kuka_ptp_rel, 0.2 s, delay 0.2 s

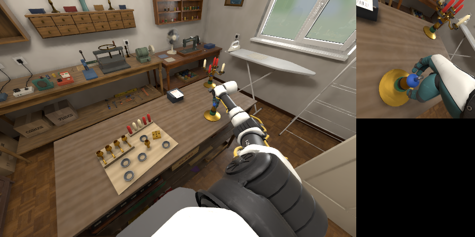R joints 22 54 60 39 -59 19, 441 -705 124, -1 4 -100, 76 -65 -3, 44, tips 14 17 125, 24 76 125, 6 76 125, -10 43 59, -22 40 53. Torso joints 442. Base. Head -37 46. Camera 56 -56 696, 55 -42 -72, -61 -79 0

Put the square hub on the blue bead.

PTP_REL {A1 0.01, A2 1.70, A3 2.39, A4 0.98, A5 -2.37, A6 1.01}
GRIP(67.3)
SET_thumb({thumb_x 0.5, thumb_y -12.4, thumb_z -1.0})
SET_index({index_x 0.0, index_y 13.1, index_z -1.0})
SET_middle({middle_x 0.0, middle_y 12.5, middle_z -0.2})
SET_ring({ring_x 0.0, ring_y 0.9, ring_z 1.1})
SET_little({little_x -0.1, little_y 0.6, little_z 1.2})
